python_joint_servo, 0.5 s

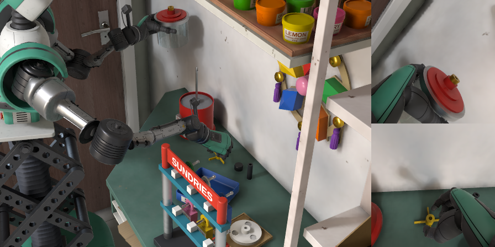R joints 69 56 -88 92 39 -36 89, 595 -220 32, 14 40 -91, 94 -33 0, 22, tips 15 21 124, 15 73 125, 6 44 74, -10 40 66, -22 40 59. L joints 36 16 -44 126 -48 -100 136, 528 132 356, 99 -10 -11, -10 -100 0, 96, tips 14 14 122, 20 -111 120, 3 -110 125, -13 -109 121, -29 -104 103. Torso joints 279. Base. Camera 72 -1568 1147, 24 79 -57, 96 -29 0
right.servo_j([1.202, 0.971, -1.536, 1.606, 0.687, -0.636, 1.545])
right.gripper.move(0.022)
right.move_thumb(0.015, 0.021, 0.124)
right.move_index(0.015, 0.073, 0.125)
right.move_middle(0.006, 0.044, 0.074)
right.move_ring(-0.010, 0.040, 0.066)
right.move_little(-0.022, 0.040, 0.059)
left.servo_j([0.636, 0.286, -0.768, 2.194, -0.832, -1.747, 2.375])
left.gripper.move(0.096)
left.move_thumb(0.014, 0.014, 0.122)
left.move_index(0.020, -0.111, 0.120)
left.move_middle(0.003, -0.110, 0.125)
left.move_ring(-0.013, -0.109, 0.121)
left.move_little(-0.029, -0.104, 0.103)
torso.move(0.279)
base.move(0.000, 0.000, 0.000)

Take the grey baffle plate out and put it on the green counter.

right.servo_j([1.337, 0.987, -1.502, 1.805, 0.770, -0.842, 1.542])
right.gripper.move(0.023)
right.move_index(0.015, 0.072, 0.125)
right.move_ring(-0.010, 0.041, 0.065)
right.move_little(-0.021, 0.039, 0.059)
left.servo_j([0.638, 0.285, -0.767, 2.197, -0.833, -1.749, 2.372])
left.gripper.move(0.095)
left.move_thumb(0.012, -0.011, 0.126)
left.move_index(0.021, -0.105, 0.122)
left.move_middle(0.005, -0.094, 0.126)
left.move_ring(-0.012, -0.101, 0.123)
left.move_little(-0.028, -0.099, 0.106)
